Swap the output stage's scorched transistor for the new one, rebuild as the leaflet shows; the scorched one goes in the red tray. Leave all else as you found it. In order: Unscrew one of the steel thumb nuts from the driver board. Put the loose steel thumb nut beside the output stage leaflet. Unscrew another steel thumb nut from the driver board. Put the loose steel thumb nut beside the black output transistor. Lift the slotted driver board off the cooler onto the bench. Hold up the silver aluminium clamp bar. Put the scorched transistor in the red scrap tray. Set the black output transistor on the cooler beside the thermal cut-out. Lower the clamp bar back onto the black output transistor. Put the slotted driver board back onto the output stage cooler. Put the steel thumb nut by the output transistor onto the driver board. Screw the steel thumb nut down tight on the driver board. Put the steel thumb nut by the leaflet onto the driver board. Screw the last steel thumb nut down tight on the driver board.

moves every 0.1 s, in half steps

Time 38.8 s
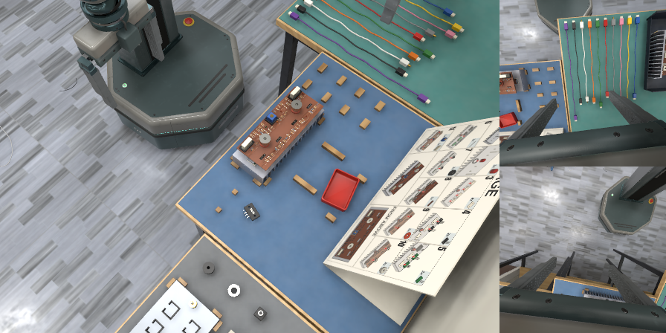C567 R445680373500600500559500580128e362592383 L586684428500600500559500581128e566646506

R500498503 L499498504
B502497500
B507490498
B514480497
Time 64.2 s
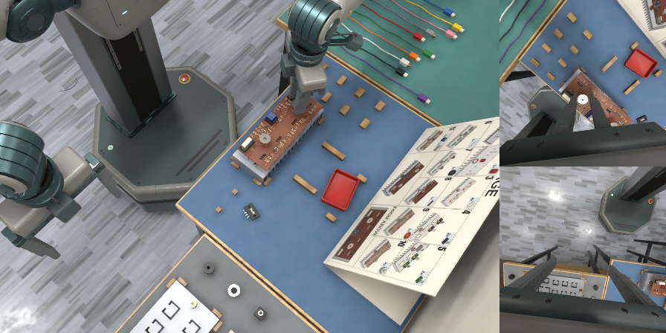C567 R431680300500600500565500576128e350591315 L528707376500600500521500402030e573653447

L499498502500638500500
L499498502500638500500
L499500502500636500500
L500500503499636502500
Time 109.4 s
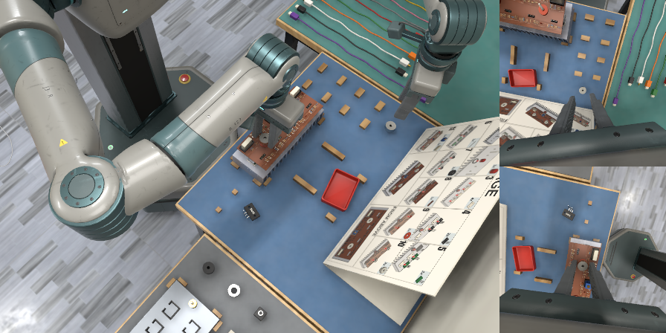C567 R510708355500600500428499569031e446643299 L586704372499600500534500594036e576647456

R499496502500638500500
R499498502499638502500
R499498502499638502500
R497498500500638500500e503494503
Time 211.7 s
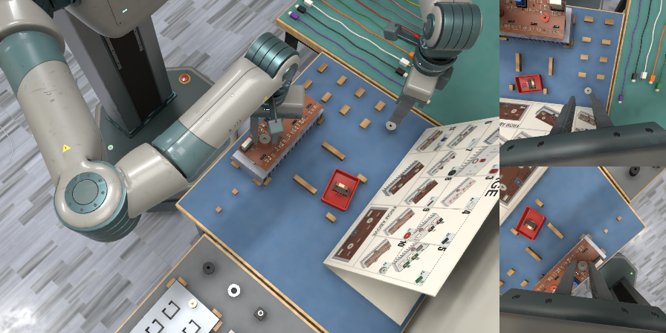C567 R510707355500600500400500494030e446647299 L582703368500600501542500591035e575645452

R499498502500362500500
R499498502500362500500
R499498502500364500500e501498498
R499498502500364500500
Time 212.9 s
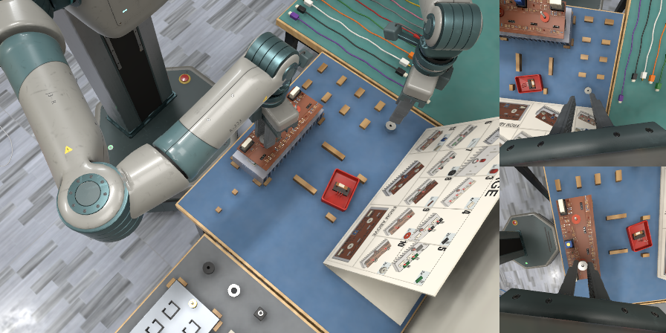C567 R510708354500600499555500417022e447648299 L582703368500600501542500591035e575645452

R499500502500528500500e500494497
R499500502501574498500
R499500502501610498500
R499500502500628500500
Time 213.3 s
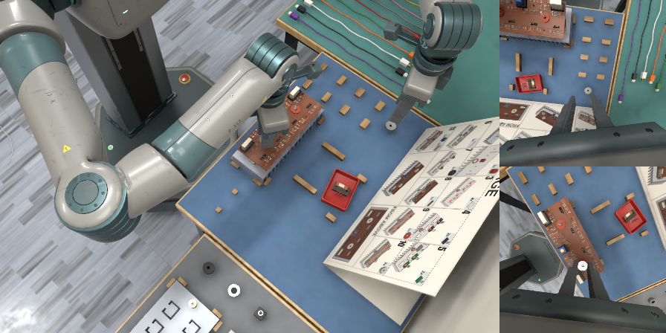C567 R510708354500600500513500401022e446647299 L582703368500600501542500591035e575646452

R499500502500634500500
R499500502500634500500
R499500502498634499500
R499500502498634499500
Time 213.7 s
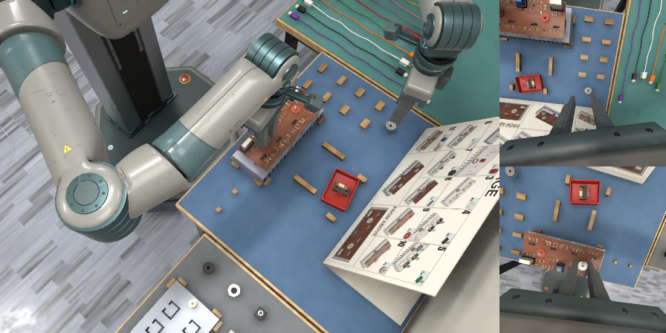C567 R510708354500600500435500424022e447648299 L582703368500600501542500591035e575646452

R499500502498634499500e501494498
R499500502500634500500
R499500502500634500500
R497500500500634500500
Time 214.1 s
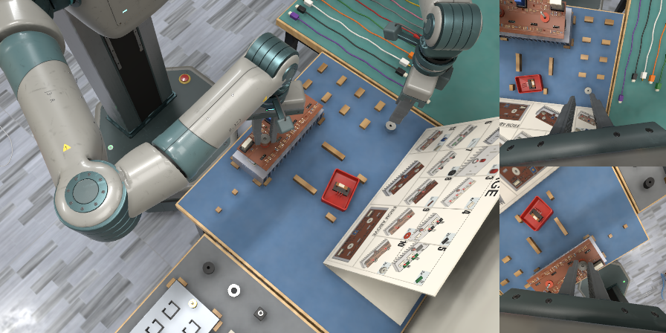C567 R510708354500600500400500496022e447647299 L582703368500600501542500591035e575645452

R497500500500634500500
R497500500500634500500
R499500502500630500500e501498498
R499500502500594500500
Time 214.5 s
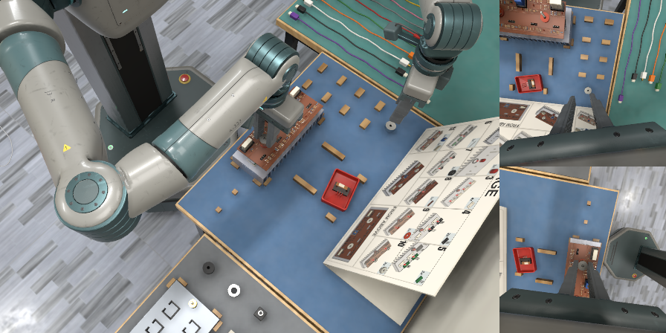C567 R510708355500600500422500563022e447647299 L582703368500600501542500591035e575645452

hold
R497500500500516500500
hold
hold
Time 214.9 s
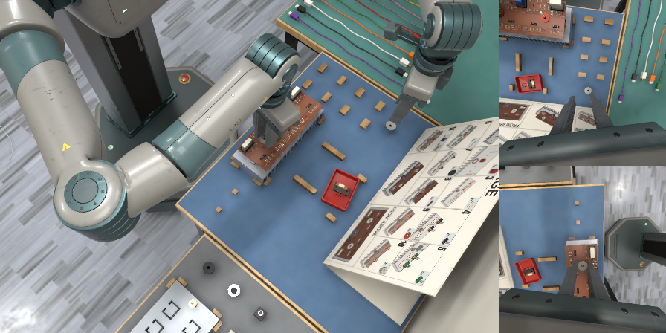C567 R510708355500600500437500578022e446646299 L582703368500600501542500591035e575645452

R497500500500526500500
R497500500500550500500
R499500502500568500500
R499500502500574500500
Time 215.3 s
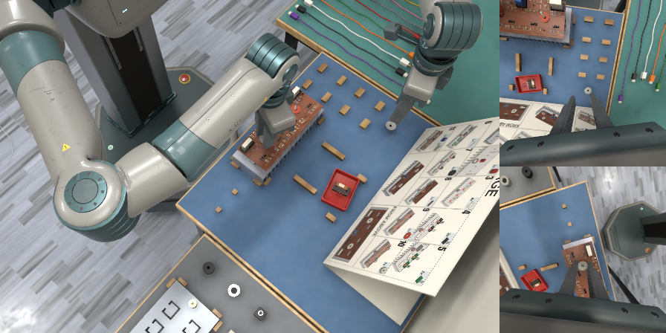C567 R510708354500600500463500593022e446646299 L582703368500600501542500591035e575645452

R499500502498574499500
R497500500498574499500
R497500500500574500500
R497500500500572500500e501500498
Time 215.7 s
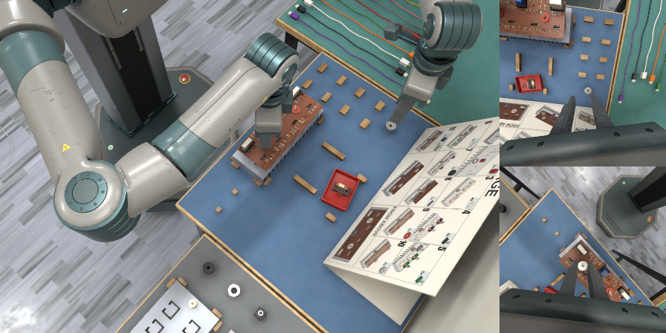C567 R510708354500600499502501600022e446647299 L582703368500600501542500591035e575645452

R497500500500558500500
R499500502500542500500
R499500502500532500500
R499498502500528500500
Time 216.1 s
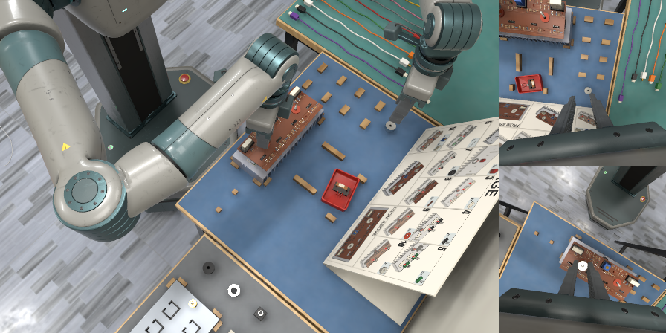C567 R510708354500600500532500595022e446646299 L582703368500600501542500591035e575645452

R499498502500528500500
R499498502500526500500
R499498502500526500500
R500500500500526500500
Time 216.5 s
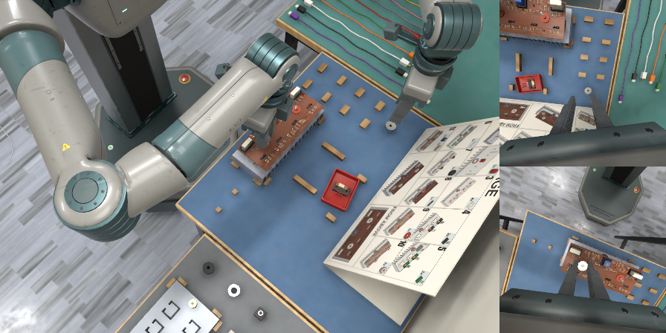C567 R510708355499600500546500589022e446646299 L582703368500600501542500591035e575645452

R499498502500496500500
hold
hold
hold
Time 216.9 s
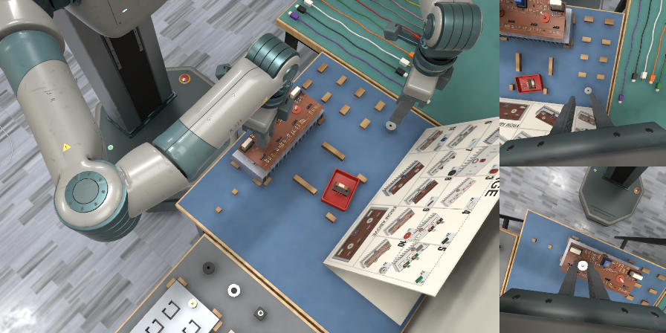C567 R510708355499600500543500590022e447646299 L582703368500600501542500591035e575645452

hold
R497498500500500500515
R497498500500500500509
hold
hold
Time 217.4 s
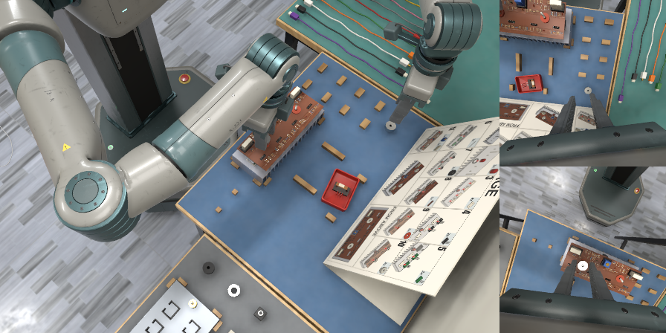C567 R510708354499600500543500590031e446646299 L582703368500600501542500591035e575645452

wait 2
R497486500500488500500
R495472496500470500500 L499500502
R487464478500440500500 L501512506
R478468458500412500504 L505530509
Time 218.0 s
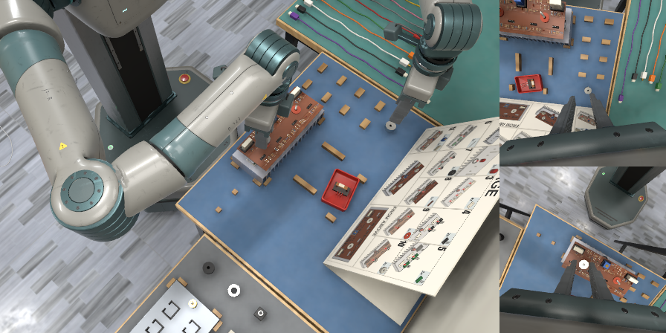C567 R509704353499600500527500596031e445645298 L583703368500600501542500591035e575646452

R465478429501396498500 L508550515
R455486410501390498523 L512562517500500500506
R450494404500390500500e410502464 L512560517
R452498408500392500540 L508546515
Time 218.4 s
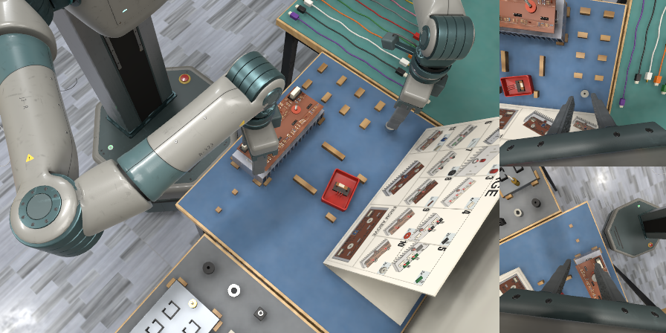C567 R502702339500600501463499593058e432645292 L585713371500600501542499591041e576651455

R464502428498408499540 L505526509500500500497
R474504450498430499540 L503510505
R486504476497460500500 L500502503
R493502489499482502500
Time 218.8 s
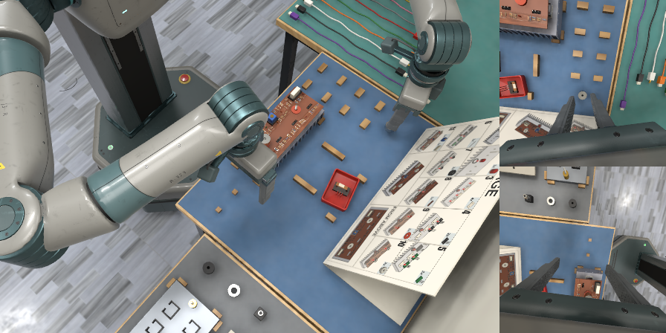C567 R497702328500600501425500566127e422646289 L585717372500600501542499591038e576654456

R498500499
hold
hold
hold
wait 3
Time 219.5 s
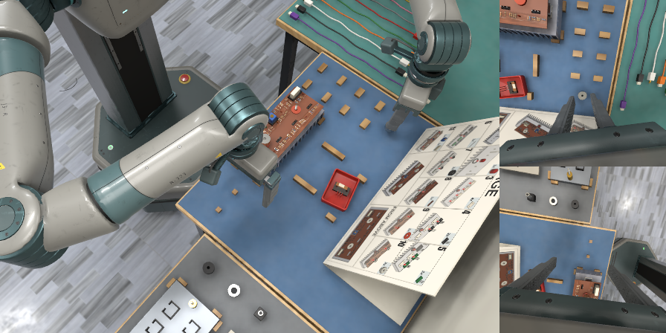C567 R497703328500600500423500564128e422646289 L585717372500600501542499591038e576654456

L500516500498500499500
L498532499e497514500
L497542500498500499500
L499538502
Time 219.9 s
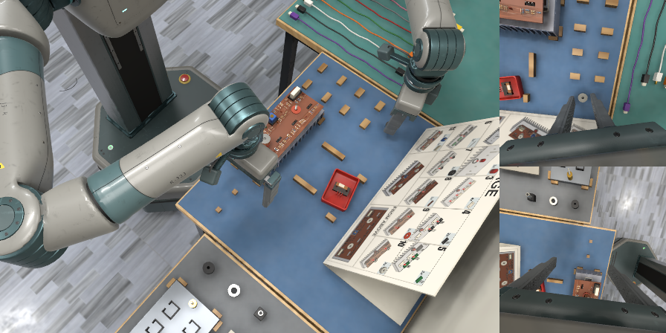C567 R497703328500600500423500564128e422645289 L585723372500600500542500591038e576656456

L499526502
hold
L499502502
hold
L499498502500500500462
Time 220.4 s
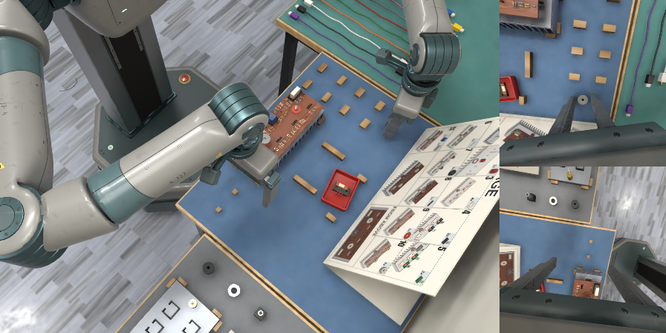C567 R497703328500600500423500564128e422645289 L586725372500600500542500591038e576657457

hold
hold
hold
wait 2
L499480502
